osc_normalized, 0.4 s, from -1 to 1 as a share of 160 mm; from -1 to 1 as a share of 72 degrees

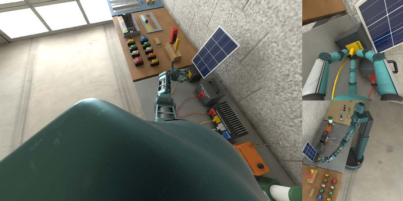R 675 212 63, 77 -51 -39, -32 -83 46, 25, tips 0 -21 153, 18 10 153, -18 10 153. Base. Head 41 64. Camera 76 41 769, 33 29 -90, 66 -75 0

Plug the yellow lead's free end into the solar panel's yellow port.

[-0.090, 0.033, 0.048, 0.016, 0.030, 0.000, 0.42, 0.000, -0.052, 0.001, 0.050, 0.024, 0.000, -0.047, 0.026, 0.000, 0.000, 0.000, 0.000, 0.000, 0.000]
